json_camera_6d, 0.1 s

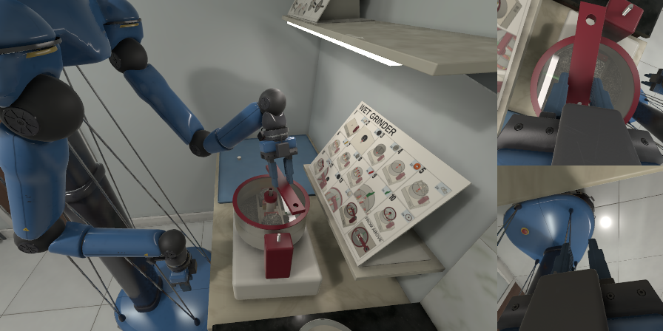R -208 399 775, 3 80 59, 8 59 -80, 26. L 98 45 666, 15 97 20, -96 19 -20, 35. Base. Camera 758, -4 -80 -59
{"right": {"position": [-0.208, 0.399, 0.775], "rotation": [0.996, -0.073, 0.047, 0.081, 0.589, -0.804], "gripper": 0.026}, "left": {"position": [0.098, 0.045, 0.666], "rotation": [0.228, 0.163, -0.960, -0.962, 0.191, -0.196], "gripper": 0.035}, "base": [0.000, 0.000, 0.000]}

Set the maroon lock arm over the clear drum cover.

{"right": {"position": [-0.209, 0.399, 0.775], "rotation": [0.996, -0.073, 0.046, 0.081, 0.590, -0.804], "gripper": 0.026}, "left": {"position": [0.080, 0.076, 0.631], "rotation": [0.065, 0.177, -0.982, -0.995, 0.084, -0.051], "gripper": 0.025}, "base": [0.000, 0.000, 0.000]}
